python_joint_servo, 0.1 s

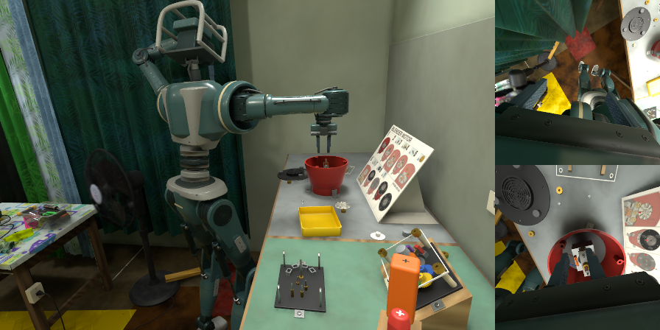R joints 89 54 -96 98 -91 83 9, 478 -276 178, 0 0 -100, 57 -82 0, 32. L joints 6 131 41 114 -31 104 -133, 247 252 523, 0 0 -100, 0 -100 0, 110. Torso joints 470. Base. Camera -626 -987 541, 63 71 -30, 73 -68 -8
right.servo_j([1.554, 0.944, -1.673, 1.703, -1.593, 1.454, 0.155])
right.gripper.move(0.032)
left.servo_j([0.104, 2.292, 0.716, 1.996, -0.536, 1.820, -2.327])
left.gripper.move(0.110)
torso.move(0.470)
base.move(0.000, 0.000, 0.000)

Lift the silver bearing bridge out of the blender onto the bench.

right.servo_j([1.545, 1.088, -1.677, 1.819, -1.607, 1.450, 0.127])
left.servo_j([0.103, 2.292, 0.716, 1.995, -0.537, 1.820, -2.328])
